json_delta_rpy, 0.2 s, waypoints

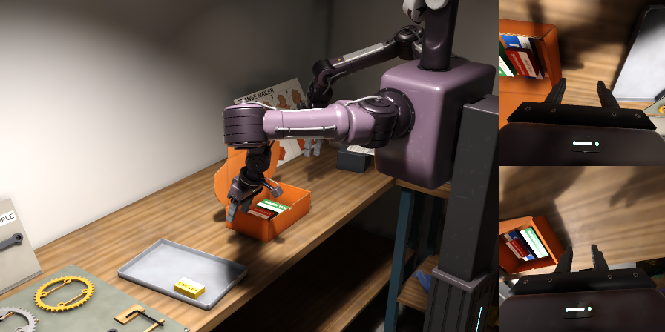R 536 -150 1006, -2 14 -99, -10 -99 -14, 35. L 463 278 960, 34 5 -94, -16 99 0, 60. Base. Camera -602 1311 1770, 64 -65 -41, -71 -70 1

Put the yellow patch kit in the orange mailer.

{"right": {"position": {"x": -0.1, "y": -0.1, "z": -0.2}}, "left": {"position": {"x": -17.2, "y": 54.4, "z": -4.9}, "rotation": {"roll": -0.1, "pitch": 0.0, "yaw": 1.0}}}
